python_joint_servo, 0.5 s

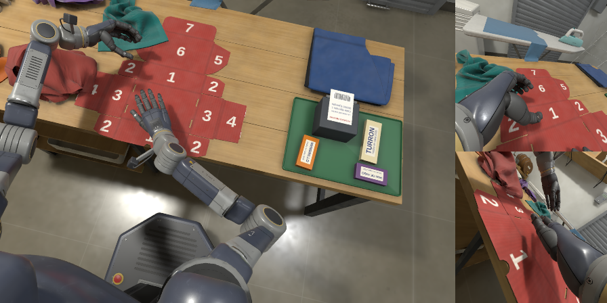R joints 29 37 -92 94 -1 -41 40, 489 83 776, 35 19 -92, 69 61 39, 30, tips 56 104 74, 27 144 96, 5 153 102, -18 146 97, -39 120 89. L joints 31 56 -35 45 82 -62 0, 689 197 884, 0 -81 -59, -100 0 0, 59, tips 15 -10 124, 21 -84 125, 4 -84 125, -12 -85 122, -27 -86 109. Torso joints 517. Base. Camera 165 -201 1610, 33 3 -95, 23 -97 5
right.servo_j([0.499, 0.643, -1.599, 1.633, -0.024, -0.724, 0.703])
right.gripper.move(0.030)
right.move_thumb(0.056, 0.104, 0.074)
right.move_index(0.027, 0.144, 0.096)
right.move_middle(0.005, 0.153, 0.102)
right.move_ring(-0.018, 0.146, 0.097)
right.move_little(-0.039, 0.120, 0.089)
left.servo_j([0.546, 0.969, -0.604, 0.792, 1.437, -1.082, -0.008])
left.gripper.move(0.059)
left.move_thumb(0.015, -0.010, 0.124)
left.move_index(0.021, -0.084, 0.125)
left.move_middle(0.004, -0.084, 0.125)
left.move_ring(-0.012, -0.085, 0.122)
left.move_little(-0.027, -0.086, 0.109)
torso.move(0.517)
base.move(0.000, 0.000, 0.000)

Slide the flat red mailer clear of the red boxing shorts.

right.servo_j([0.484, 0.622, -1.591, 1.605, -0.058, -0.688, 0.710])
right.gripper.move(0.029)
right.move_index(0.027, 0.143, 0.097)
right.move_ring(-0.018, 0.147, 0.096)
right.move_little(-0.040, 0.123, 0.085)
left.servo_j([0.532, 0.977, -0.587, 0.754, 1.460, -1.079, -0.036])
left.move_thumb(0.015, -0.010, 0.125)
